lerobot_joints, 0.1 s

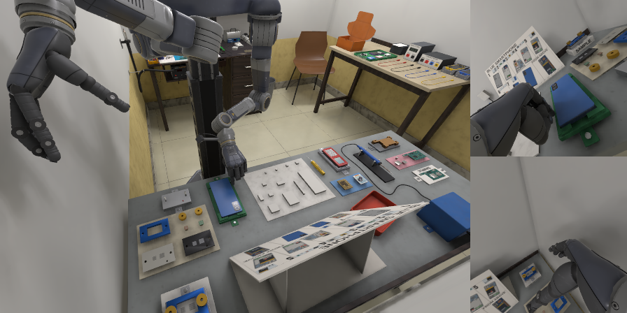R joints -20 102 63 78 -66 -90 13, 614 -332 471, 38 43 -82, 58 -80 -15, 96, tips 15 -12 123, 21 106 124, 4 106 125, -13 107 122, -28 104 102. L joints -24 2 -31 90 -52 -62 68, 434 -39 31, 37 0 -93, -93 0 -37, 0, tips 21 -44 80, 18 -47 124, 6 -44 74, -10 -40 66, -22 -39 60. Torso joints 631. Base. Camera 933 -218 654, -69 25 -68, 34 94 1
{"right_j1.pos": -19.8, "right_j2.pos": 102.3, "right_j3.pos": 62.5, "right_j4.pos": 77.6, "right_j5.pos": -65.9, "right_j6.pos": -89.6, "right_j7.pos": 13.3, "right_grip.pos": 100, "right_thumb_x.pos": 14.9, "right_thumb_y.pos": -12.0, "right_thumb_z.pos": 123.1, "right_index_x.pos": 21.1, "right_index_y.pos": 105.7, "right_index_z.pos": 124.2, "right_middle_x.pos": 3.9, "right_middle_y.pos": 106.3, "right_middle_z.pos": 125.3, "right_ring_x.pos": -12.5, "right_ring_y.pos": 106.7, "right_ring_z.pos": 121.6, "right_little_x.pos": -28.1, "right_little_y.pos": 104.4, "right_little_z.pos": 102.2, "left_j1.pos": -24.2, "left_j2.pos": 2.0, "left_j3.pos": -30.8, "left_j4.pos": 90.2, "left_j5.pos": -51.9, "left_j6.pos": -61.5, "left_j7.pos": 68.4, "left_grip.pos": 0, "left_thumb_x.pos": 21.4, "left_thumb_y.pos": -44.0, "left_thumb_z.pos": 80.2, "left_index_x.pos": 17.8, "left_index_y.pos": -46.6, "left_index_z.pos": 124.2, "left_middle_x.pos": 5.9, "left_middle_y.pos": -43.6, "left_middle_z.pos": 74.4, "left_ring_x.pos": -9.9, "left_ring_y.pos": -40.4, "left_ring_z.pos": 66.4, "left_little_x.pos": -22.5, "left_little_y.pos": -38.5, "left_little_z.pos": 59.6, "t1.pos": 631.3, "forward.pos": 0.0, "left.pos": 0.0, "turn_left.pos": 0.0}

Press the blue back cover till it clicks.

{"right_j1.pos": -19.8, "right_j2.pos": 102.3, "right_j3.pos": 62.5, "right_j4.pos": 77.6, "right_j5.pos": -65.9, "right_j6.pos": -89.6, "right_j7.pos": 13.3, "right_grip.pos": 100, "right_thumb_x.pos": 14.9, "right_thumb_y.pos": -12.0, "right_thumb_z.pos": 123.1, "right_index_x.pos": 21.1, "right_index_y.pos": 105.6, "right_index_z.pos": 124.3, "right_middle_x.pos": 3.9, "right_middle_y.pos": 106.3, "right_middle_z.pos": 125.3, "right_ring_x.pos": -12.6, "right_ring_y.pos": 106.7, "right_ring_z.pos": 121.6, "right_little_x.pos": -28.2, "right_little_y.pos": 104.3, "right_little_z.pos": 102.2, "left_j1.pos": -24.2, "left_j2.pos": 2.3, "left_j3.pos": -30.8, "left_j4.pos": 92.6, "left_j5.pos": -50.6, "left_j6.pos": -63.2, "left_j7.pos": 66.1, "left_grip.pos": 0, "left_thumb_x.pos": 21.5, "left_thumb_y.pos": -44.2, "left_thumb_z.pos": 80.7, "left_index_x.pos": 17.6, "left_index_y.pos": -47.4, "left_index_z.pos": 124.8, "left_middle_x.pos": 5.8, "left_middle_y.pos": -43.6, "left_middle_z.pos": 74.3, "left_ring_x.pos": -10.0, "left_ring_y.pos": -39.9, "left_ring_z.pos": 67.0, "left_little_x.pos": -22.4, "left_little_y.pos": -38.3, "left_little_z.pos": 59.5, "t1.pos": 631.3, "forward.pos": 0.1, "left.pos": 0.0, "turn_left.pos": 0.0}
